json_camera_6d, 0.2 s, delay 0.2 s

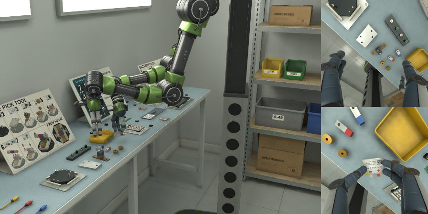R -212 120 1843, -3 95 31, -51 -29 81, 34, tips 0 -26 145, 12 25 147, -12 25 147. L -293 90 1602, 0 95 31, -30 -30 91, 126, tips 0 75 145, 12 -74 146, -12 -74 146. Base. Camera 1632, 0 -95 -31
{"right": {"position": [-0.212, 0.120, 1.843], "rotation": [-0.862, 0.135, -0.489, -0.506, -0.285, 0.814], "gripper": 0.034, "thumb": [0.000, -0.026, 0.145], "index": [0.012, 0.025, 0.147], "middle": [-0.012, 0.025, 0.147]}, "left": {"position": [-0.293, 0.090, 1.602], "rotation": [-0.955, 0.093, -0.280, -0.295, -0.297, 0.908], "gripper": 0.126, "thumb": [0.000, 0.075, 0.145], "index": [0.012, -0.074, 0.146], "middle": [-0.012, -0.074, 0.146]}, "base": [0.000, 0.000, 0.000]}

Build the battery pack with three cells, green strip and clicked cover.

{"right": {"position": [-0.185, 0.071, 1.914], "rotation": [-0.701, 0.112, -0.705, -0.683, -0.390, 0.617], "gripper": 0.019, "thumb": [0.000, -0.018, 0.142], "index": [0.012, 0.018, 0.145], "middle": [-0.012, 0.018, 0.145]}, "left": {"position": [-0.293, 0.090, 1.603], "rotation": [-0.955, 0.092, -0.280, -0.295, -0.297, 0.908], "gripper": 0.126, "thumb": [0.000, 0.075, 0.145], "index": [0.012, -0.074, 0.146], "middle": [-0.012, -0.074, 0.146]}, "base": [0.000, 0.000, 0.000]}
